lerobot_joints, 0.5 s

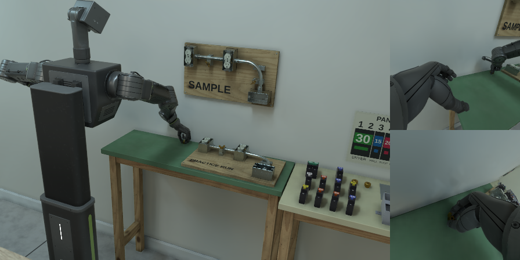R joints 71 6 -119 39 62 -68 118, 632 -182 893, 0 0 -100, 45 -89 1, 7, tips 13 28 104, 20 48 106, 5 48 105, -8 34 52, -17 33 47. L joints 63 84 -98 123 10 -2 111, 432 219 1068, 7 -71 -70, -99 3 -14, 64, tips 13 -1 104, 18 -78 105, 3 -77 105, -11 -78 102, -23 -79 90. Torso joints 883. Base. Camera -1105 -1004 1717, 85 37 -36, 41 -91 3
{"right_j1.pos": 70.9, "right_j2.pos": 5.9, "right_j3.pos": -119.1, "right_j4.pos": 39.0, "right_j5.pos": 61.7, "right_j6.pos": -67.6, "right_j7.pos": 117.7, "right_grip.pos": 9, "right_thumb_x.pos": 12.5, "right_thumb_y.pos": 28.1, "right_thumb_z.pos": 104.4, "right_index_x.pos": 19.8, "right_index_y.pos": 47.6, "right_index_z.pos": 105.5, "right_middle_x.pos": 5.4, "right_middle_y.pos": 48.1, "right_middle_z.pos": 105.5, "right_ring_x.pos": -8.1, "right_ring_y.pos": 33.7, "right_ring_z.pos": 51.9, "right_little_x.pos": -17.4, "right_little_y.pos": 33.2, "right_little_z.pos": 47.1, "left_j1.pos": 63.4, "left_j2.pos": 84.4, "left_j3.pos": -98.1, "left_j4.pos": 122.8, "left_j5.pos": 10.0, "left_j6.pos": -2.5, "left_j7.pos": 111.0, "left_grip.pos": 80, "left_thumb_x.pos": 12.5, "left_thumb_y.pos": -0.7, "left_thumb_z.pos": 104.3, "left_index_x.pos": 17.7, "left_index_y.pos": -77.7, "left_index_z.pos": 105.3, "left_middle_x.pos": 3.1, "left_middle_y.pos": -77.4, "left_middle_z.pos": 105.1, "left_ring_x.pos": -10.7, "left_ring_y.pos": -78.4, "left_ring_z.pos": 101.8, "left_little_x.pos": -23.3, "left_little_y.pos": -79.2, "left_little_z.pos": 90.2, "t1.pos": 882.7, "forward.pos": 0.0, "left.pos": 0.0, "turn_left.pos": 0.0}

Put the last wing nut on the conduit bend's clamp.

{"right_j1.pos": 73.0, "right_j2.pos": 7.8, "right_j3.pos": -118.9, "right_j4.pos": 43.5, "right_j5.pos": 61.5, "right_j6.pos": -69.3, "right_j7.pos": 119.0, "right_grip.pos": 0, "right_thumb_x.pos": 13.5, "right_thumb_y.pos": 38.1, "right_thumb_z.pos": 101.4, "right_index_x.pos": 18.8, "right_index_y.pos": 42.5, "right_index_z.pos": 103.5, "right_middle_x.pos": 5.0, "right_middle_y.pos": 43.0, "right_middle_z.pos": 102.4, "right_ring_x.pos": -8.0, "right_ring_y.pos": 34.5, "right_ring_z.pos": 47.9, "right_little_x.pos": -17.7, "right_little_y.pos": 34.2, "right_little_z.pos": 43.3, "left_j1.pos": 63.3, "left_j2.pos": 84.4, "left_j3.pos": -98.1, "left_j4.pos": 122.9, "left_j5.pos": 10.0, "left_j6.pos": -2.5, "left_j7.pos": 111.0, "left_grip.pos": 80, "left_thumb_x.pos": 12.4, "left_thumb_y.pos": -0.8, "left_thumb_z.pos": 104.3, "left_index_x.pos": 17.6, "left_index_y.pos": -77.5, "left_index_z.pos": 105.3, "left_middle_x.pos": 3.0, "left_middle_y.pos": -77.2, "left_middle_z.pos": 105.0, "left_ring_x.pos": -10.7, "left_ring_y.pos": -78.7, "left_ring_z.pos": 101.8, "left_little_x.pos": -23.2, "left_little_y.pos": -79.1, "left_little_z.pos": 90.8, "t1.pos": 882.7, "forward.pos": -0.1, "left.pos": -0.1, "turn_left.pos": 0.0}
